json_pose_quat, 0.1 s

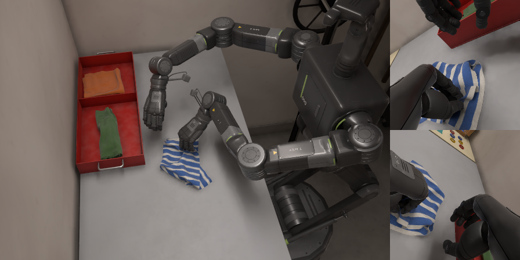R 581 -177 102, 4 10 -99, 37 92 10, 35, tips 15 22 124, 21 72 125, 4 72 125, -12 72 121, -28 75 109. L 489 -114 23, 5 2 -100, -92 -40 -5, 0, tips 15 -39 125, 22 -53 126, 4 -53 126, -13 -47 122, -27 -48 109. Base. Camera 647 752 1234, -13 -60 -79, -98 21 0
{"right": {"position": [0.581, -0.177, 0.102], "rotation": [0.010, 0.191, 0.980, 0.051], "gripper": 0.035, "thumb": [0.015, 0.022, 0.124], "index": [0.021, 0.072, 0.125], "middle": [0.004, 0.072, 0.125], "ring": [-0.012, 0.072, 0.121], "little": [-0.028, 0.075, 0.109]}, "left": {"position": [0.489, -0.114, 0.023], "rotation": [0.021, -0.836, 0.548, -0.014], "gripper": 0.000, "thumb": [0.015, -0.039, 0.125], "index": [0.022, -0.053, 0.126], "middle": [0.004, -0.053, 0.126], "ring": [-0.013, -0.047, 0.122], "little": [-0.027, -0.048, 0.109]}, "base": [0.000, 0.000, 0.000]}

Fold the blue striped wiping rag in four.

{"right": {"position": [0.581, -0.178, 0.102], "index": [0.021, 0.073, 0.125], "ring": [-0.012, 0.073, 0.121]}, "left": {"position": [0.488, -0.114, 0.023], "rotation": [0.022, -0.836, 0.548, -0.015], "thumb": [0.020, -0.080, 0.102], "index": [0.019, -0.030, 0.115], "middle": [0.005, -0.041, 0.120], "ring": [-0.012, -0.047, 0.122], "little": [-0.028, -0.050, 0.109]}}
